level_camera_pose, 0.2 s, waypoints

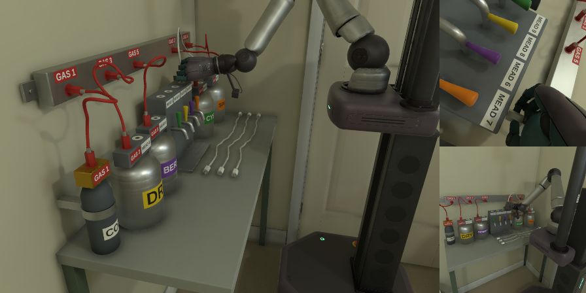R -138 250 1136, -70 25 67, -69 -1 -72, 0, tips 15 39 104, 18 63 107, 6 45 63, -10 43 56, -22 41 51. Base. Camera 508, 0 41 91, 100 0 0
R465562534430525567431499428000t500500500i500500500m500500500r500500500l500500500 B500500500

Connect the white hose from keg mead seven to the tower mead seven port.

R467566535430526567431500428000t506522484i506474482
